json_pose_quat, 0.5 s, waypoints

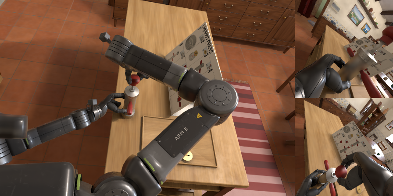R 472 -329 247, 0 0 -100, 58 -82 0, 34, tips 14 20 124, 24 70 125, 6 69 125, -10 43 56, -22 41 51. L 476 -322 64, -8 -97 -23, -100 8 0, 43, tips 14 -17 124, 23 -74 126, 6 -75 126, -10 -43 56, -22 -42 51. Base. Camera -114 -191 888, 59 -21 -78, -12 -98 17
{"right": {"position": [0.472, -0.329, 0.247], "rotation": [0.001, -0.953, -0.303, 0.002], "gripper": 0.034, "thumb": [0.014, 0.020, 0.124], "index": [0.024, 0.070, 0.125], "middle": [0.006, 0.069, 0.125], "ring": [-0.010, 0.043, 0.056], "little": [-0.022, 0.041, 0.051]}, "left": {"position": [0.476, -0.322, 0.064], "rotation": [0.458, 0.530, -0.577, 0.420], "gripper": 0.043, "thumb": [0.014, -0.017, 0.124], "index": [0.023, -0.074, 0.126], "middle": [0.006, -0.075, 0.126], "ring": [-0.010, -0.043, 0.056], "little": [-0.022, -0.042, 0.051]}, "base": [0.000, 0.000, 0.000]}

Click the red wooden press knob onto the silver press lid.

{"right": {"position": [0.471, -0.329, 0.238], "gripper": 0.019, "thumb": [0.018, 0.050, 0.115], "index": [0.022, 0.054, 0.121], "middle": [0.006, 0.054, 0.120], "little": [-0.021, 0.041, 0.052]}, "left": {"position": [0.477, -0.322, 0.064], "rotation": [0.458, 0.530, -0.577, 0.421], "gripper": 0.028, "thumb": [0.018, -0.063, 0.107], "index": [0.021, -0.050, 0.119], "middle": [0.005, -0.052, 0.117], "ring": [-0.010, -0.042, 0.056], "little": [-0.021, -0.041, 0.052]}}
